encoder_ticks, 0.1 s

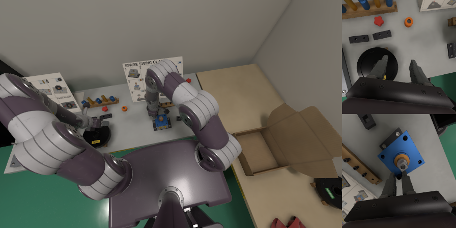R joints -29 51 23 88 0 17 -34, 414 9 94, 1 1 -100, -89 45 0, 19. L joints 35 29 34 108 102 19 24, 397 338 165, 36 -14 -92, -35 -94 0, 60. Torso joints 892. Base. Camera 5 -11 888, 45 -9 -89, -20 -98 0
1716,2626,2313,3051,2051,2242,1659,19,2446,2379,2438,3272,3207,2263,2322,60,892,0,0,2048

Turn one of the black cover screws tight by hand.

1713,2626,2315,3047,2033,2244,1332,19,2446,2379,2438,3272,3207,2263,2322,60,892,0,0,2048
